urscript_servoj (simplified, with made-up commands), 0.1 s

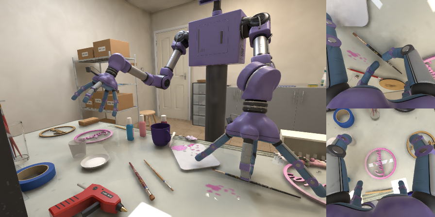R joints 28 9 86 157 95 -68, 771 -349 160, 57 -7 -82, -66 -63 -40, 195, tips 0 -110 178, 110 0 179, 0 110 179, -110 0 179. L joints 36 9 57 38 -97 26, 743 358 14, 23 1 -97, -97 -3 -23, 18, tips 0 19 163, 144 0 159, 0 -18 163, -146 0 157. Camera 1189 422 301, -77 -60 -21, -61 79 -4
right: servoj([0.4924, 0.1656, 1.4941, 2.7373, 1.6549, -1.1793])
right: rq_move(0)
right: set_thumb([0.000, -0.110, 0.178])
right: set_index([0.110, 0.000, 0.179])
right: set_middle([0.000, 0.110, 0.179])
right: set_ring([-0.110, 0.000, 0.179])
left: servoj([0.6348, 0.1602, 0.9981, 0.6559, -1.6884, 0.4608])
left: rq_move(232)
left: set_thumb([0.000, 0.019, 0.163])
left: set_index([0.144, 0.000, 0.159])
left: set_middle([0.000, -0.018, 0.163])
left: set_ring([-0.146, 0.000, 0.157])

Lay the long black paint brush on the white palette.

right: servoj([0.4923, 0.1658, 1.4943, 2.7385, 1.6549, -1.1793])
left: servoj([0.6601, 0.1569, 0.9396, 0.6483, -1.6768, 0.4487])
left: set_index([0.147, 0.000, 0.157])
left: set_middle([0.000, -0.019, 0.163])
left: set_ring([-0.146, 0.000, 0.158])
